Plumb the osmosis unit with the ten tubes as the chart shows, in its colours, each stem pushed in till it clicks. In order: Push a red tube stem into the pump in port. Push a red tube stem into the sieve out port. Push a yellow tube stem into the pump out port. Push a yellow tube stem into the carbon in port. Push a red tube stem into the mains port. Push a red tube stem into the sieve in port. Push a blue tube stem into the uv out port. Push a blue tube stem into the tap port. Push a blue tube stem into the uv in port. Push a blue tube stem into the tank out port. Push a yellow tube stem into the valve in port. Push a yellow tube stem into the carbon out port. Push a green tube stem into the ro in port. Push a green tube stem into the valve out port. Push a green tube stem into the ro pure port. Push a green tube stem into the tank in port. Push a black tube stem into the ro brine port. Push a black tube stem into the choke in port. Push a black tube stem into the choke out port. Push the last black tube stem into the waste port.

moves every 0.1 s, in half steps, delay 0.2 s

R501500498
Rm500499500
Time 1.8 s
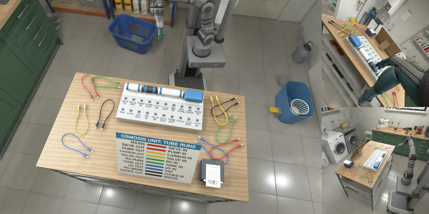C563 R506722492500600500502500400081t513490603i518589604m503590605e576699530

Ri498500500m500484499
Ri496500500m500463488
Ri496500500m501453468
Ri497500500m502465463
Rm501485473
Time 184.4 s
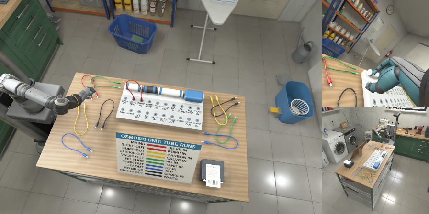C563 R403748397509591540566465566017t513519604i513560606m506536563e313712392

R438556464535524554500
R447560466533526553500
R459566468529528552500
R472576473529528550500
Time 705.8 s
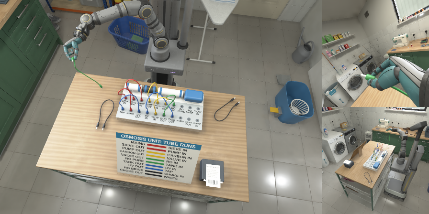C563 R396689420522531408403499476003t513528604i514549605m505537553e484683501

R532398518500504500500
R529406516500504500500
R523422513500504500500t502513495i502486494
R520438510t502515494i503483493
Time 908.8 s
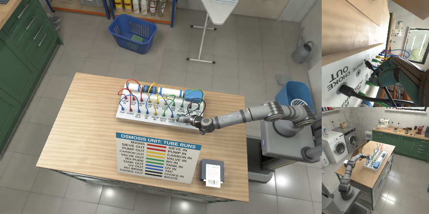C563 R538774378496569572400500494000t513535605i514546606m506537562e640716357

Rt500506499i501495499
Rt500504499i501493498
Rt501511497i501490497
Rt502520493i503483493m500500497
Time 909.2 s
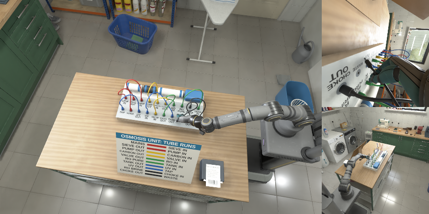C563 R538774378496570572400500494000t512535606i514544606m506537562e640716357

Rt503528488i505476488
Rt504529487i505476487
hold
Rm500500497
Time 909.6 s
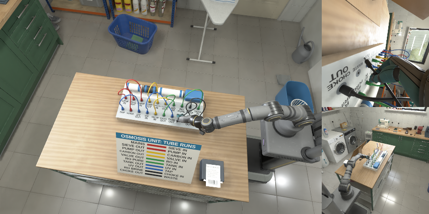C563 R538774378496570572400500494000t511536605i514542605m505538562e640716357

hold
hold
R500498492500498500500
R502498480
R505496460500494500500
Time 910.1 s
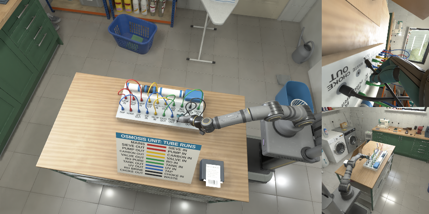C563 R538774377496570572400500494000t510536605i514541605m505538561e640716357

R508496444500494500500
R511494430502490501500
R519496426502490501500
R527496427502488499500
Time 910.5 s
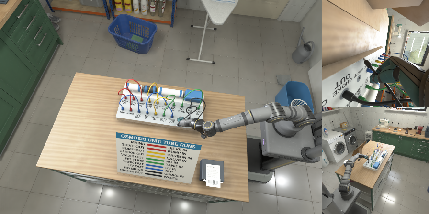C563 R539773368493569572400500491000t510536605i515541605m505538561e641715353

R538500432501484498500e526464482
R545502436502482499500e533456486
R554504442502480501500
R559504446502480501500
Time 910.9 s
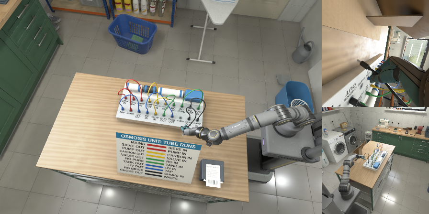C563 R544773356487568572402500481000t509536605i515540605m505538561e646709349

R565506454500482500500
R565506462500484500500
R563506470500488500500
R552504477501490498500
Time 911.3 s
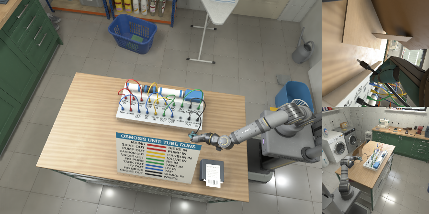C563 R555774347478567570405500470000t509536605i515540605m505539561e653700347

R542504483501492498500
R527502491
R516500496500498500500
hold
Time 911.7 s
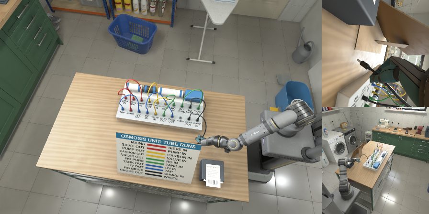C563 R563775343474567569406500465000t509536605i515540605m505539561e659696346

hold
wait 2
R499502502
R499512502
R499522502
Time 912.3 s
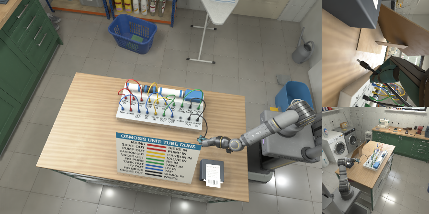C563 R564775343474567569406500465000t509536605i515540605m505539561e659696346

R499530502
R499532502
R499528502
R500524500
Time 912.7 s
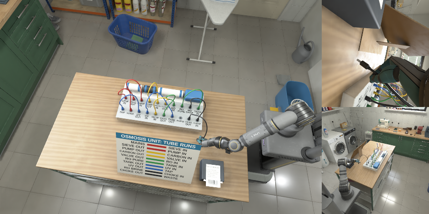C563 R563779343474567569406500465000t509536605i515540605m505539561e657698345

hold
hold
hold
R501502502t506527488
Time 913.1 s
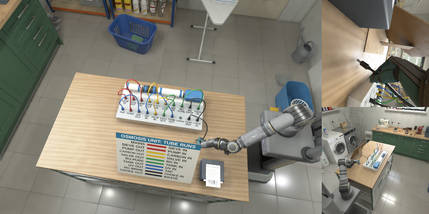C563 R563783343474567569406500465000t509536605i515540605m505539561e656699344

R499504502t505517493i502487493m500499498
Rt504497499i500505500m500499500
R499502502t504486500i498519501m500498501
Rt502481499m500498502
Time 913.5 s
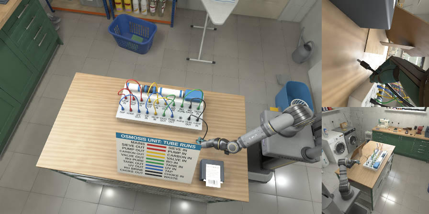C563 R563783343474567569406500465000t511536605i515543605m505538561e656699344

Ri498513500
Rt500492500
R500498500
R502488492494502498500
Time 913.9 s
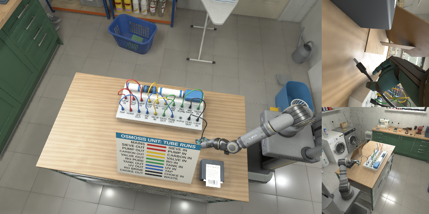C563 R563783343474567569406500465017t513519604i513559605m505536563e656699344

R505478483487506496500
R506464471475512493500
R504458464468518489500
R497462468456522486500
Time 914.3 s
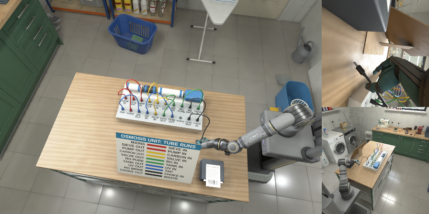C563 R564781340477572565405500468017t513518605i513560605m505536563e657698345

R490472476449526483500
R485480487445528482500
R484486491447528483500
R485488496454522485500
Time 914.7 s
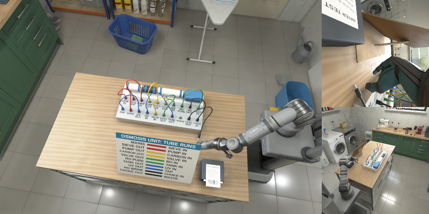C563 R564776334493589544402502482017t513518605i513560605m505536563e656697350

R488492497463518490500
R494496498479510494500
R498498499
hold
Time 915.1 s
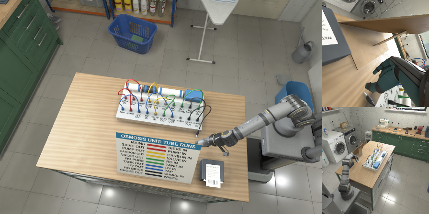C563 R562774332505597523400506493017t513518605i513560605m505536563e653698355

R499498502
hold
R501498504499502502500
R505500518496508507500
R511500534491518516500
R518502555486528527500
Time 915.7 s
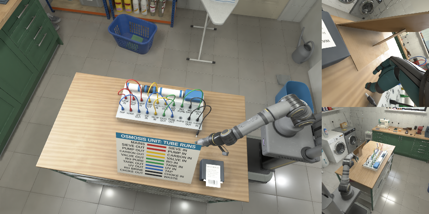C563 R562774333504598521400505495017t513518605i513560605m505536563e654698356

R521502566484536535500
R525504574481540536500
R523504571482540534500
R522504560484534529500
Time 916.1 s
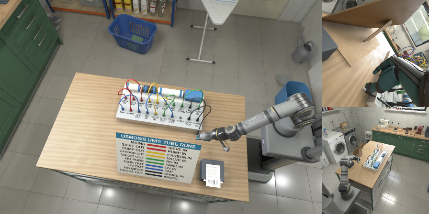C563 R565775343489598513402487514017t513518605i513560605m505536563e661692353

R516502546487526523500
R509500527492516514500
hold
hold
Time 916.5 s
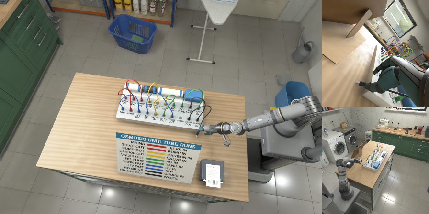C563 R567775352476597508409474532017t513518605i513560605m505536563e666690349

hold
hold
R491524504496492499500e482510503
R481548507492482498500
R478564510490484497500
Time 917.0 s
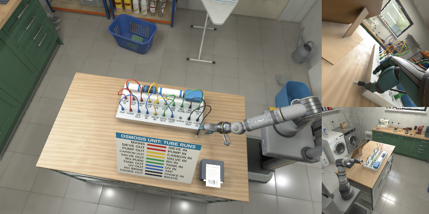C563 R567775352475597508409474533017t513518605i513560605m505536563e666690349

R485560510
R492546512
R496532513
R498520514
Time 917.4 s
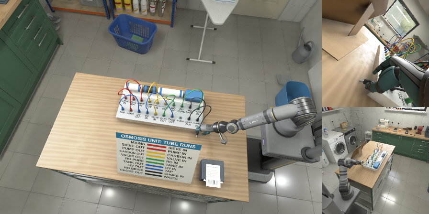C563 R564786353476597502407476527017t513518605i513560605m505536563e658695351

R499512512
R500506508
hold
hold
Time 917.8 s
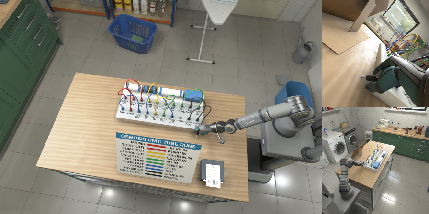C563 R564789355476597502407476527017t513518605i513560605m505536563e656696354

hold
Rt500507500i500496500
hold
Rt500507499i500495500
Rt500506499i500495500
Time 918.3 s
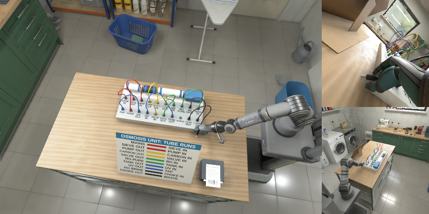C563 R564790356476597501407476527012t513523605i513557605m505536563e656696354

Rt500505500i500495500
Ri500495500
Rt499503500i500495500
Rt500504499i501495499m500500499
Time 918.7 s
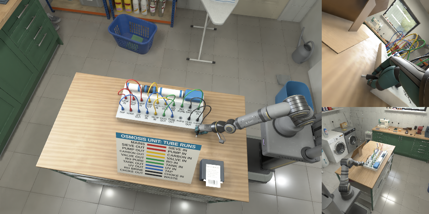C563 R564790356476597501407476527004t513528605i513552606m505536563e656696354

Rt501513495i502488495m500500498
Rt503520491i504481491m500500497
Rt503522490i504480490m500500497
Ri501479491m500500497
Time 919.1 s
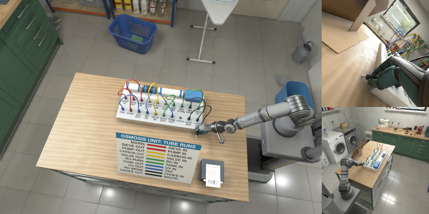C563 R564790356476597501407476527001t513530604i516550605m505536561e656696354

Rm500500497
Rt503520492i502479491
Rm500500497
hold
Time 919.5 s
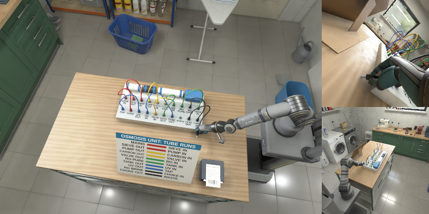C563 R564790356476597501407476527000t512531603i516550605m505536557e656696354

hold
Rm500500498
R500498500
R493492494503502503500
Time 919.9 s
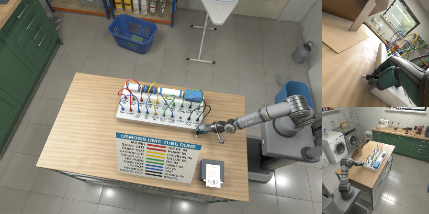C563 R564790356476597501407476527001t512530604i513550605m505537554e656696354

R487482486507504506500t503521491m500501499
R477472479512508510500e506508456
R470464475515508513500e506512450
R463460477520508510500e500516454
R461460485523504507500
